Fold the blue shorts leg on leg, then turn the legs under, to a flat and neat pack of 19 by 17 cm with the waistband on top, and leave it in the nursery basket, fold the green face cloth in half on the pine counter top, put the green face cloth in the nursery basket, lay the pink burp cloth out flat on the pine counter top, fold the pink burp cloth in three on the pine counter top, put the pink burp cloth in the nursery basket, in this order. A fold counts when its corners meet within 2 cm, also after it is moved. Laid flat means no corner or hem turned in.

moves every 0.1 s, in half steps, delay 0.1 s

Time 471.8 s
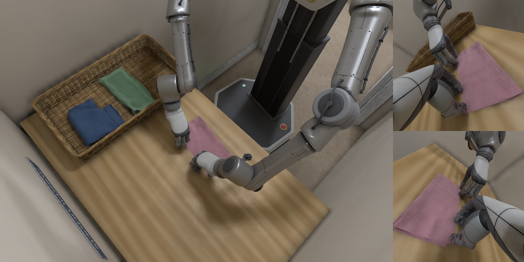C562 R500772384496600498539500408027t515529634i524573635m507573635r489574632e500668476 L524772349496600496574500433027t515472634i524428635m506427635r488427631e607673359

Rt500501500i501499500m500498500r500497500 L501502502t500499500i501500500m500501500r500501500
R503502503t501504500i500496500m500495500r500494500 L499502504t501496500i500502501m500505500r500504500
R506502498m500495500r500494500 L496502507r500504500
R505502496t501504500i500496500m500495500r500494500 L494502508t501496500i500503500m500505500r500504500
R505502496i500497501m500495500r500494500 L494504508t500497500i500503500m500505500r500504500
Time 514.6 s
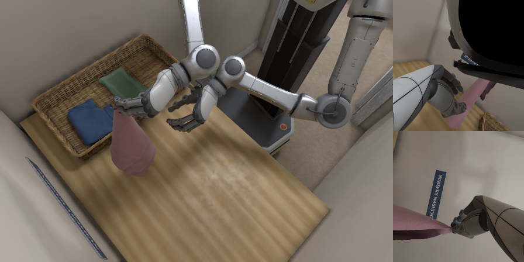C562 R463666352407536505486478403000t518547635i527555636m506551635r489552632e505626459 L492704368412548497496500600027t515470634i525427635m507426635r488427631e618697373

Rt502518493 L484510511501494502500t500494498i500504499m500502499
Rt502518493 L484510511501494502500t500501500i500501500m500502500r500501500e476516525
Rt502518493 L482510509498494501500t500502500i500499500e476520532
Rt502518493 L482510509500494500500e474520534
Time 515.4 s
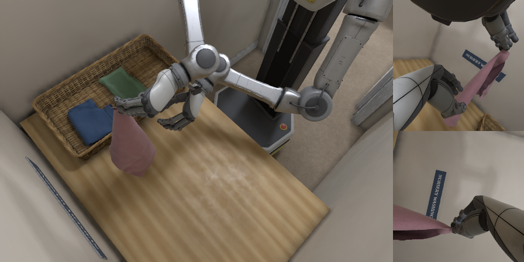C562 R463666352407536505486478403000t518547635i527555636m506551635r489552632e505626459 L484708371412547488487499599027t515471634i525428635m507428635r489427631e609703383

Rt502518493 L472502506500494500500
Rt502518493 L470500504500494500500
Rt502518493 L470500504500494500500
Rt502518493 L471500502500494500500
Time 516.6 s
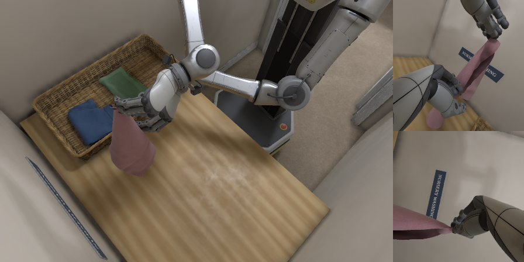C562 R463666352407536505486478403000t518547635i527555636m506551635r489552632e505626459 L466709368414547483480499598027t515471634i525428635m507428635r489427631e590698390

Rt502518493 L482498497e478488504
Rt502518493 L484498496
Rt502518493 L486496495
Rt502518493 L488496495
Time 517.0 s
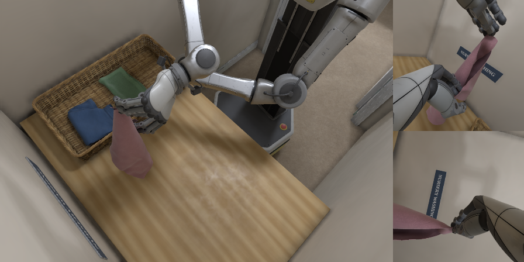C562 R463666352407536505486478403000t518547635i527555636m506551635r489552632e505626459 L462709367413547483480499598027t515471634i525428635m507428635r489427631e587696390

Rt502518493
Rt502518493 L499498502
Rt502518493
Rt502518493
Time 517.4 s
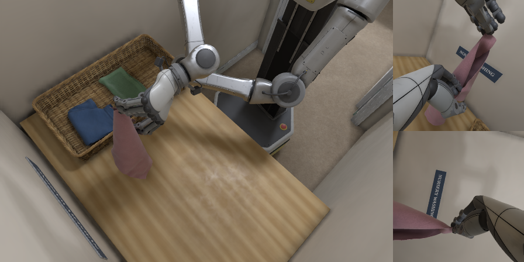C562 R463666352407536505486478403000t518547635i527555636m506551635r489552632e505626459 L461709366413547483480499598027t515471634i525428635m507428635r489427631e585695391

Rt502518493
Rt502518493
Rt502518493
Rt502518493
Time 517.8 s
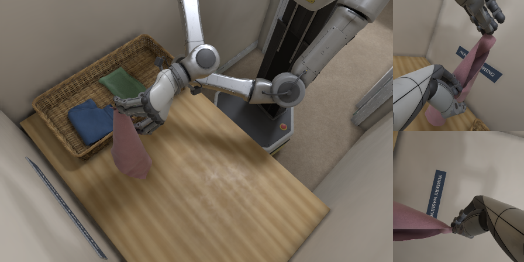C562 R463666352407536505486478403000t518547635i527555636m506551635r489552632e505626459 L461709366413547483480499598027t515471634i525428635m507428635r489427631e585695391

Rt502518493
Rt502518493
Rt502518493
Rt502518493
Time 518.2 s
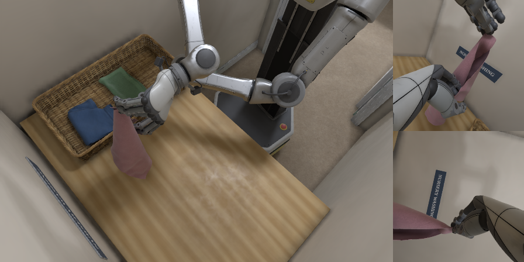C562 R463666352407536505486478403000t518547635i527555636m506551635r489552632e505626459 L461709366413547483480499598027t515471634i525428635m507428635r489427631e585695391

Rt502518493
Rt502518493
Rt502518493
Rt502518493
Rt502518493
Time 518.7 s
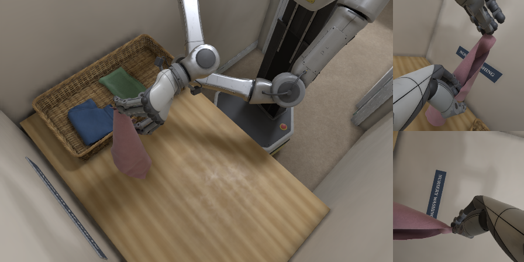C562 R463666352407536505486478403000t518547635i527555636m506551635r489552632e505626459 L461709366413547483480499598027t515471634i525428635m507428635r489427631e585695391

Rt502518493
Rt502518493
Rt502518493
Rt502518493
Rt502518493
Rt502518493
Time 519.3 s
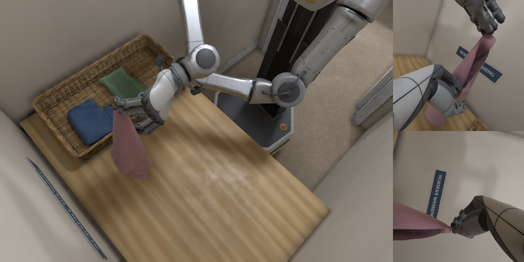C562 R463666352407536505486478403000t518547635i527555636m506551635r489552632e505626459 L461709366413547483480499598027t515471634i525428635m507428635r489427631e585695391

Rt502518493
Rt502518493
Rt502518493 L501498502t500499500i500501500m500502500r500502500
Rt502518493 L496496501t501496500i500504500m500505500r500505500
Rt502518493 L492494500m500505500
Rt502518493 L490494501i500504500m500505500r500505500
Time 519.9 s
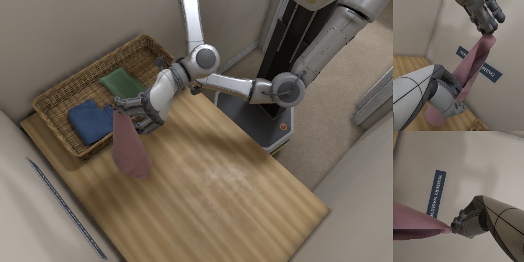C562 R463666352407536505486478403000t518547635i527555636m506551635r489552632e505626459 L461709366413547483480499598024t515469634i525429635m507430635r489430631e585695391

Rt502518493 L490494501t500497500i500504500m500505500r500505500
Rt502518493 L490494501i500504500m500505500r500505500
Rt502518493 L492494502t500497500i500504500m500505500r500505500
Rt502518493 L496496501t500497500i500504500m500505500r500505500
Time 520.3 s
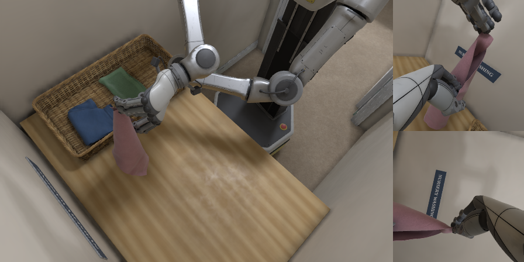C562 R463666352407536505486478403000t518547635i527555636m506551635r489552632e505626459 L458708365413547483480499598014t516465634i525434635m507437635r489436631e583694392

Rt502518493 Lt500497500i500504500m500505500r500505500
Rt502518493 Lt500497500i500505500m500505500r500505500
Rt502518493 Lt501497501i500505500m500505500r500505500
Rt502518493 Lt501496501i500505500m500506500r500505500
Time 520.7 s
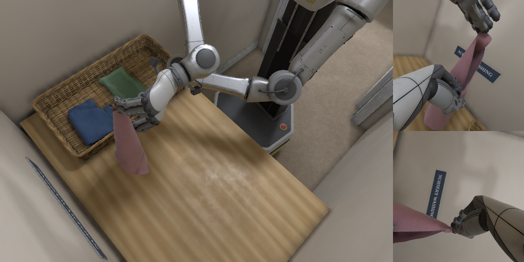C562 R463666352407536505486478403000t518547635i527555636m506551635r489552632e505626459 L457708365413547483480499598005t516462634i525440635m507443636r489442631e582693392

Rt502518493 Lt501496500i500505500r500505500
Rt502518493 L501498504t501494500i500505500
Rt502518493 Lt501492499i500506499
Rt502518493 Lt501494499i499504499
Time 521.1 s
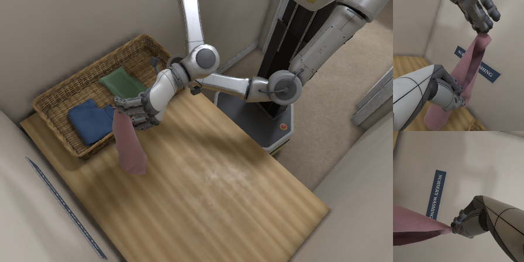C562 R463666352407536505486478403000t518547635i527555636m506551635r489552632e505626459 L457708365413547483480499598000t517461635i525444636m507447636r489448632e582693392

Rt502518493 Lt502488496i498506497m499505497
Rt502518493 Lt502482494i497510496m499507496
Rt502518493 Lt503477491i497512495m499508495
Rt502518493 Lt503477492m499508496
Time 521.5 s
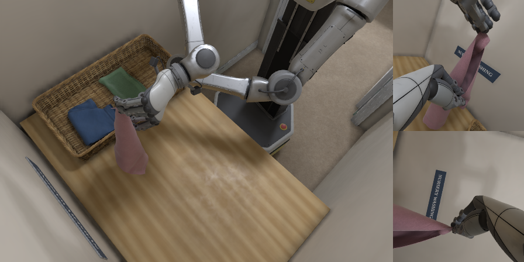C562 R463666352407536505486478403000t518547635i527555636m506551635r489552632e505626459 L457708365413547483480499598000t517460636i525447635m507447636r489449631e582693392

Rt502518493 Lt503477492
Rt502518493 Lt503477492
Rt502518493 Lt503477492
Rt502518493 Lt503477492
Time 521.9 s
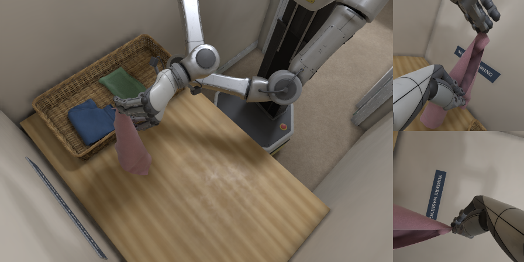C562 R463666352407536505486478403000t518547635i527555636m506551635r489552632e505626459 L457708365413547483480499598000t517460636i526447635m506448636r489449631e582693392

Rt502518493 Lt503477492
Rt502518493 Lt503477492
Rt502518493 Lt503477492
Rt502518493 Lt503477492
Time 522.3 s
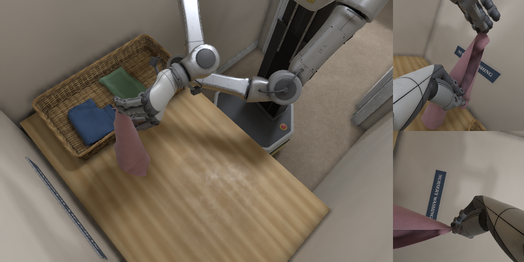C562 R463666352407536505486478403000t518547635i527555636m506551635r489552632e505626459 L457708365413547483480499598000t517460636i526447635m506448636r489449631e582693392

Rt502518493 Lt503477492
Rt502518493 Lt503477492
Rt502518493 Lt503477492
Rt502518493 Lt503477492
Rt502518493 Lt503477492
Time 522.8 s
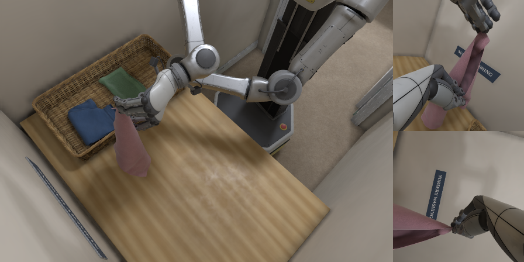C562 R463666352407536505486478403000t518547635i527555636m506551635r489552632e505626459 L457708365413547483480499598000t517460636i526447635m506448636r489449631e582693392

Rt502518493 Lt503477492
R501498504501500498500t502518493 Lt503477492
R501496504502498493500t502518493 Lt503477492
R500498506504496491500t502518493 L502494501t503477492
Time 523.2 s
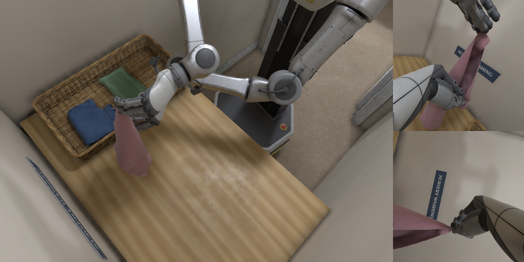C562 R463666352407538505486479403000t518547635i527555636m506551635r489552632e505625459 L457708365413547483480499598000t517460636i526447635m506448636r489449631e582693392

R500502508504496491500t502518493 L502490501t503477492
R500502506503496489500t502518493 L502490501t503477492
R499500504505496488500t502518493 Lt503477492
R499496504505496488500t502518493 Lt503477492
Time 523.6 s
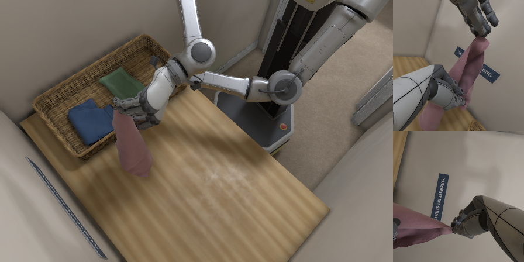C562 R463667352410544504487483402000t518547635i527555636m506551635r489552632e503624461 L458707365414547483480499598000t517460636i526448635m506448636r489449631e582693391

R499494504505494486500t502518493 Lt503477492
R499494504504494484500t502518493 L507498502498502501500t503477492
R499494504504494484500t502518493 L515498500498506501500t503477492
R499494504504496484500t502518493e499488502 L525500499500508500500t503477492
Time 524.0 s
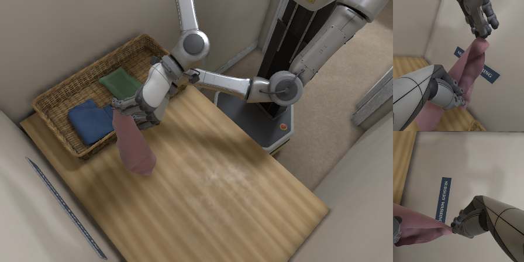C562 R463667352415553502490488401000t518547635i527555636m506551635r489552632e501621463 L458707365413547483481500598000t517460636i526447635m506448636r489449631e583694391

R499494504504496484500t502518493 L529498498500510500500t503477492
R501494504504494484500t502518493 L531496498500512500500t503477492e534502472
R501494502504494484500t502518493 L531496498501512502500t503477492e535500470
R499494504502494483500t502518493 L528496496500512500500t503477492
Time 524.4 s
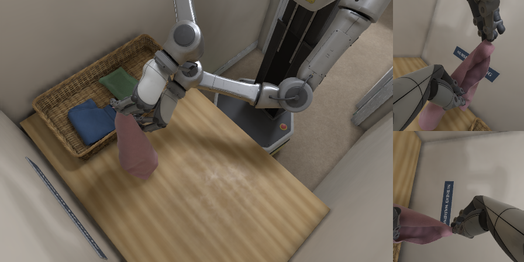C562 R462667352422562501492492401000t518547635i527555636m506551635r489552632e499618464 L464707364412547490488500599000t517460636i526447635m506448636r489449631e590695386

R497494505502496483500t502518493 L527498493500512500500t503477492
R495494505502496483500t502518493 L524496489500514500500t503477492
R497494505501494481500t502518493 L523496487500514500500t503477492
R497494505501494481500t502518493 L523494487499516498500t503477492
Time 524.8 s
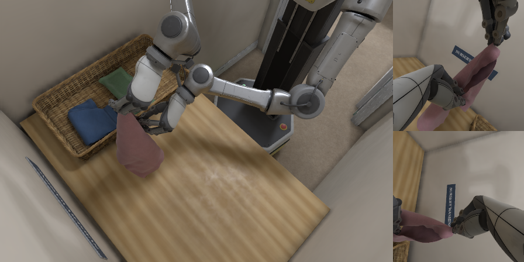C562 R462667352430571499495494400000t518547635i527555636m506551635r489552632e498616466 L469707363412547498498500600000t517460636i526447635m506448636r489449631e598696380

R495494505501496481500t502518493 L523492485499516498500t503477492
R495496505501496481500t502518493 L522488483499516496500t503477492
R495496505501496481500t502518493 L520486484500516494500t503477492e527470461
R495496505499498482500t502518493 L520484484500518494500t503477492e526464458
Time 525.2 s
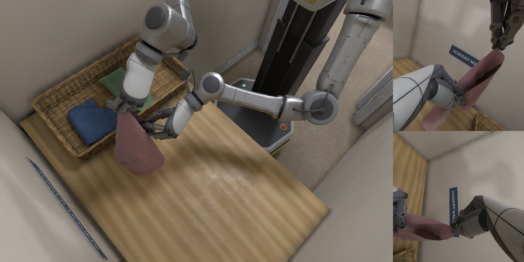C562 R461667352441581498498496400000t518547635i527555636m506551635r489552632e497615467 L474706359413549508509500600000t517460636i526447635m506448636r489449631e606693374

R495498505499498482500t502518493 L520484482500518494500t503477492
R496498507500498484500t502518493 L520482482500518492500t503477492
R496498507498498484500t502518493 L520480482499516490500t503477492
R494498508497498482500t502518493 L520478484497518490500t503477492
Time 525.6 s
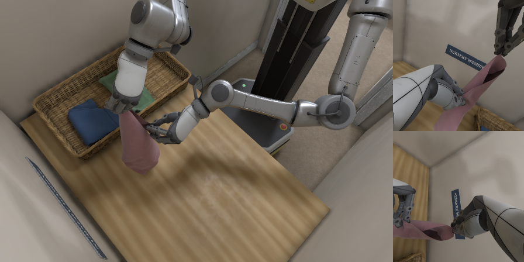C562 R461667352452587497499496400000t518546635i527555636m506551635r489552632e497615467 L478703355418553519522499598000t517460636i526447635m506448636r489449631e612686365

R494498508497498482500t502518493 L519476484497518490500t503477492
R496498507497500482500t502518493 L517476485497518490500t503477492
R496500509495500483500t502518493 L517476485495518491500t503477492
R496500509495500483500t502518493 L516476483495516491500t503477492
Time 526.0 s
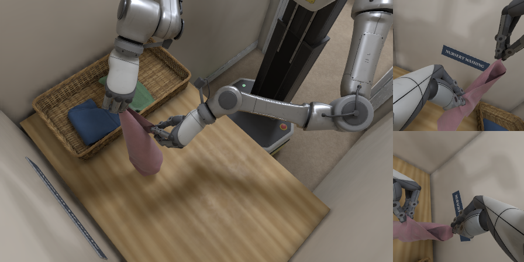C562 R460667353464593495499494400000t518546635i527555636m506551635r489552632e496616467 L482699352424559528534499594000t517460636i526447635m506448636r489449631e617676358

R494500510496502485500t502518493 L515478486495516491500t503477492e507442471
R493500510496502485500t502518493 L511476489494516493500t503477492e506446476
R491502513496502485500t502518493 L511474489495516495500t503477492e504448478
R488508516493502483500t502518493 L512476490493516496500t503477492
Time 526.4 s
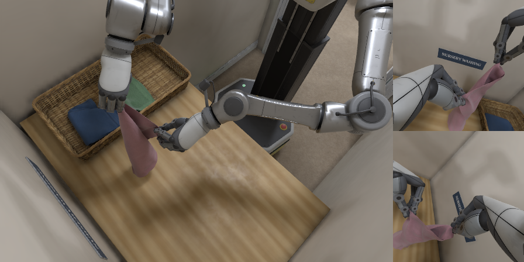C562 R458668353475596492497491400000t518546635i527555636m506551635r489552632e496618468 L485695349431564534545500589000t517460636i526447635m506448636r489449631e620665352

R483514521493504483500t502518493 L512476490492514494500t503477492
R478518525491504484500t502518493 L510476491492514494500t503477492
R478520527491504484500t502518492 L507474490490514494500t503477492
R480524526493504483500t502518492 L507474490490514494500t503477492
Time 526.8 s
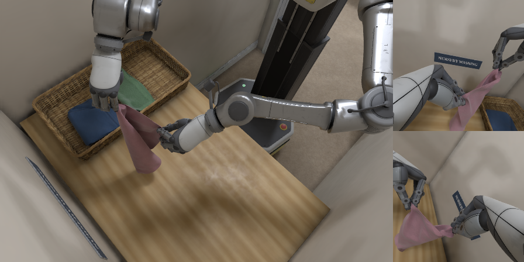C562 R454672356487598488494487401000t518546635i527555636m506551635r489552632e493622470 L488690346438569538554503584000t517460636i526447635m506448636r489449631e622655348

R487522520493504483500t502519492 L507472490490514494500t503477492
R492522515494504485500t502519493 L507474488490514494500t503477492
R499520511494504485500t502519493 L506474490488514495500t503477492
R503520510494504485500t502519493 L506474492488514495500t503477492
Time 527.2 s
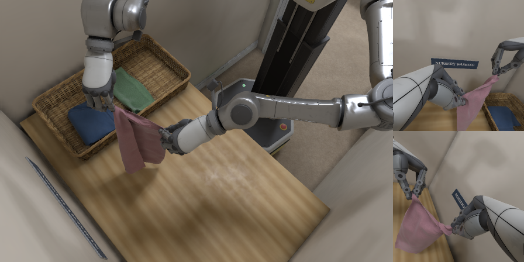C562 R451677358498599484489483402000t518546635i527554636m506551635r489552632e492627472 L489686343445574539563507578000t517460636i526447635m506448636r489449631e623645346

R507518509494504485500t502519493 L504474493488512495500t503477492
R509518510496504487500t502519493 L504472493488512495500t503477492
R513516509496504487500t502519492e512510484 L503474495488512495500t503477492
R514514506496504487500t502519492 L503474495488510495500t503477492
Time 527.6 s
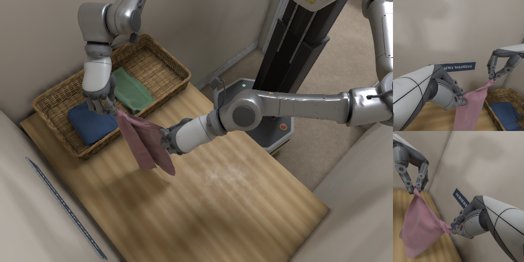C562 R452682358508598480484482403000t518546635i527554636m506551635r489552632e492631471 L490681341451579537570511571000t517460636i526447635m506448636r489449631e622636344

R516512506496504487500t502519492 L503476495488510495500t503477492e484454500
R520514505497504488500t502519493e511512487 L501476496488510495500t503477492e480454503
R520516505497504488500t502519493e510516491 L501474496488510495500t503477492e484462500
R520514505497506488500t502519493e506520492 L501476498490508494500t503477492
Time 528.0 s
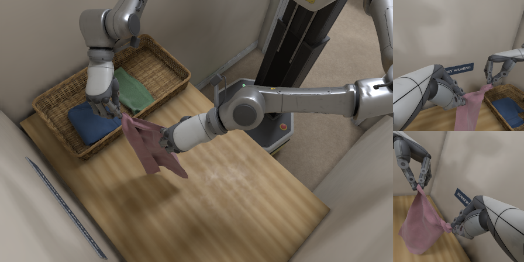C562 R455685357517596478480481404000t518546635i527554636m506551635r489552632e493632470 L490676339456583534575514564000t517460636i526447635m506448636r489449631e621626344

R522514504499506488500t502519492 L499478498490508494500t503477492
R522510504499504490500t502519492 L499478498491508496500t503477492
R524510504497502490500t502519492 L500480500491506496500t503477492
R521510502498504492500t502519493 L500484500491506496500t503477492
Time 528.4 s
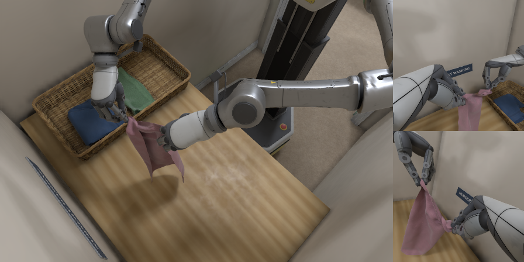C562 R459689357524594476475483405000t518545635i527554636m506550635r489552632e493635471 L490672337461587530580515559000t517460636i526447635m506448636r489449631e619620345

R521510502498504492500t502519493 L498482501491506496500t503477492
R518506503498502494500t502519493 L499488502493504498500t503477492
R510500506t502519493 L501492504t503477492
Rt502519492 Lt503477492
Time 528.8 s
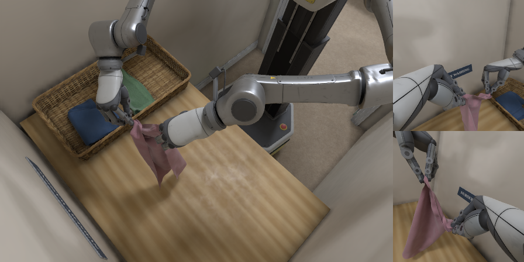C562 R462691356529593475472483405000t518546635i527554636m506550635r489552632e492637472 L490670336464589527582517555000t517460636i526447635m506448636r489449631e618617345

Rt502519492 Lt503477492
Rt502519492 Lt503477492
Rt502519493 Lt503477492i496510496
Rt502519493 Lt503477492
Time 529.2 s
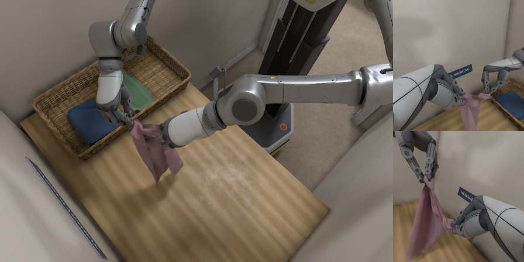C562 R462691355529593475473483405000t518545635i527554636m506550635r489552632e493637471 L490670336464589527582517555000t517460636i526447635m506448636r489449631e618617345

R505494511t502519493 L500498506t503477492
Rt502519493 Lt503477492
Rt502519493 Lt503477492
R507496509t502519492 Lt503477492
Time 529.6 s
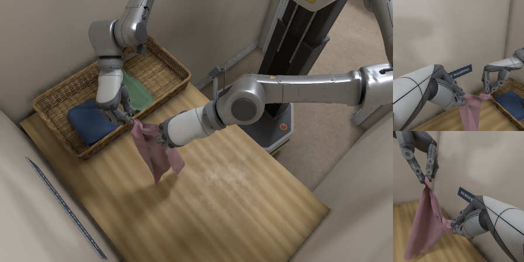C562 R462691356528593475473483405000t518546635i527554636m506550635r489552632e492637472 L490670336464589527582517555000t517460636i524447635m506448636r489449631e618617345

Rt502519492 Lt503477492
Rt502519493 Lt503477492
Rt502519493 Lt503477492
Rt502519493 Lt503477492
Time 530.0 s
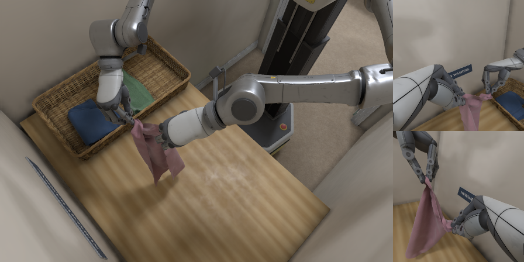C562 R462691356529593475472483405000t518546635i527554636m506550635r489552632e491637473 L490670336464589527582517555000t517460636i524446635m506448636r489449631e618617345

Rt502519492 Lt503477492
Rt502519492 Lt503477492
Rt502519493 Lt503477492
Rt502519493 Lt503477492
